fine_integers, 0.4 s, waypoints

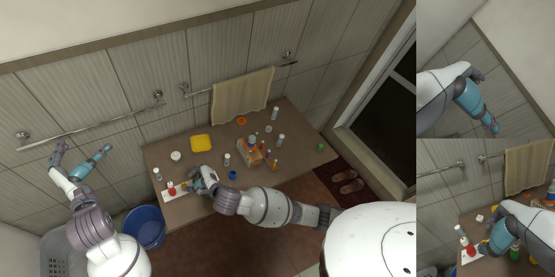R 615 126 158, 38 57 -73, 83 -56 -1, 26, tips 21 25 153, 22 90 155, 8 54 91. L 681 407 524, 85 -52 -10, -52 -86 3, 119, tips 21 13 152, 30 -130 154, 6 -130 154. Base. Camera 176 224 1106, 53 -23 -82, -42 -91 -2
61455,12648,15843,-23285,-12256,-9170,2617,2111,2533,15315,2224,9027,15486,832,5353,9081,68057,40657,52422,20134,-5274,18035,11900,2137,1349,15194,2990,-12958,15360,578,-13009,15448,0,0,0

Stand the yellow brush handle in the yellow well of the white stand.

53723,-727,16831,-23491,-12502,-8862,2602,2131,2552,15315,2220,9019,15482,828,5425,9311,68066,40623,52491,20142,-5266,18043,11900,2134,1348,15194,2990,-12955,15362,578,-13005,15450,-1,0,1
